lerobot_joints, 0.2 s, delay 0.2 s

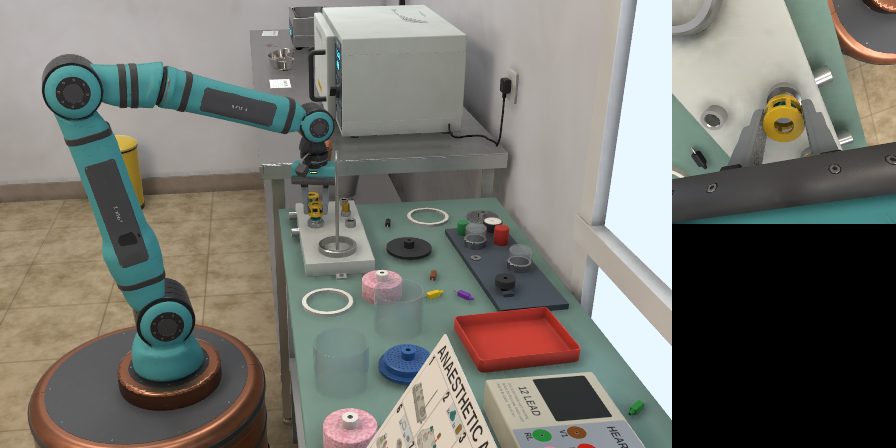R joints -26 -17 127 0 71 -65, 422 172 79, 0 0 -100, -100 -1 0, 37. Base. Camera 685 -1605 849, -11 90 -41, 99 11 -1
{"j1.pos": -25.5, "j2.pos": -17.4, "j3.pos": 126.6, "j4.pos": -0.1, "j5.pos": 70.7, "j6.pos": -64.9, "grip.pos": 33, "forward.pos": 0.0, "left.pos": 0.0, "turn_left.pos": 0.0}

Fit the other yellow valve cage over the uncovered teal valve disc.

{"j1.pos": -25.6, "j2.pos": -17.1, "j3.pos": 127.6, "j4.pos": -0.1, "j5.pos": 69.4, "j6.pos": -64.8, "grip.pos": 31, "forward.pos": 0.1, "left.pos": 0.0, "turn_left.pos": 0.0}
